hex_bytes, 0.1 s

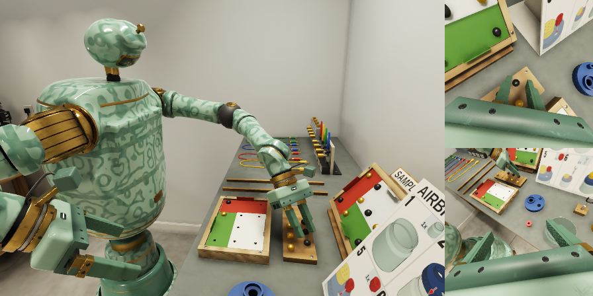R -185 276 335, 63 67 40, 53 1 -85, 110. L 184 415 536, 28 81 -51, -87 -1 -49, 30. Base. Camera 474, -2 32 95, 100 7 0

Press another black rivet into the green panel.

8008008008008008000007E67FA838800800800BAA800800800
